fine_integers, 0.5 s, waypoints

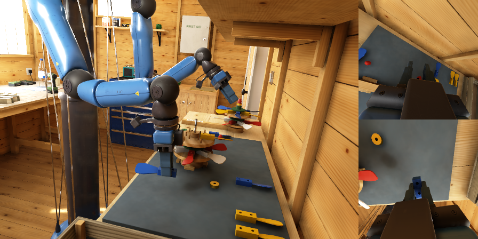R 585 -80 112, 7 5 -100, 58 -81 0, 19. L 505 371 255, 64 23 -73, 64 -68 34, 30. Base. Camera 1003 -512 432, -64 72 -27, 73 68 8
58469,-8012,11226,-29604,-9535,-1340,1872,50493,37067,25457,25911,12210,11167,2972,0,0,0

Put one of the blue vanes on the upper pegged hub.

49143,6548,17518,-29896,-8533,-1331,0,50492,37037,25466,25911,12205,11169,2972,9,-10,-1
